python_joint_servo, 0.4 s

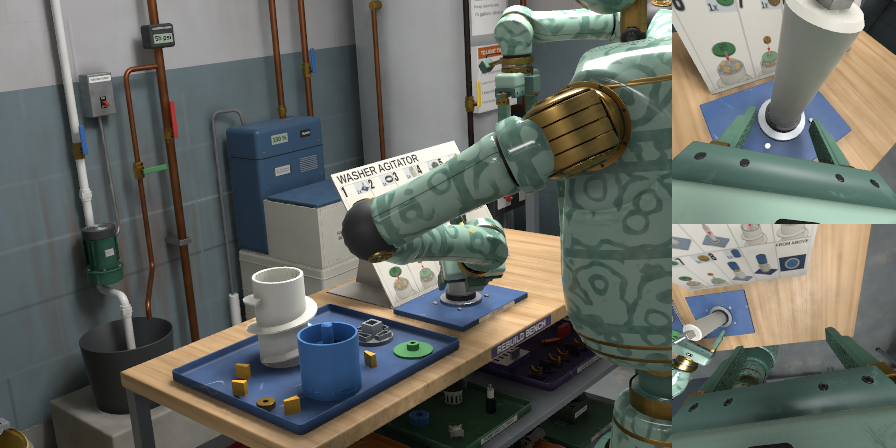R joints 137 63 -119 111 -107 111 -173, 426 -331 318, 0 0 -100, 0 -100 0, 110. L joints 72 22 -111 114 16 -62 -81, 416 -62 64, 56 -58 -59, -72 -69 0, 74. Torso joints 339. Base. Camera -400 1300 613, 62 -75 -25, -78 -62 -8
right.servo_j([2.390, 1.100, -2.083, 1.934, -1.872, 1.932, -3.012])
right.gripper.move(0.110)
left.servo_j([1.249, 0.376, -1.933, 1.982, 0.272, -1.080, -1.418])
left.gripper.move(0.074)
torso.move(0.339)
base.move(0.000, 0.000, 0.000)

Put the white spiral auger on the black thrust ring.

left.servo_j([1.399, 0.555, -1.900, 2.212, 0.579, -1.140, -1.419])
left.gripper.move(0.081)
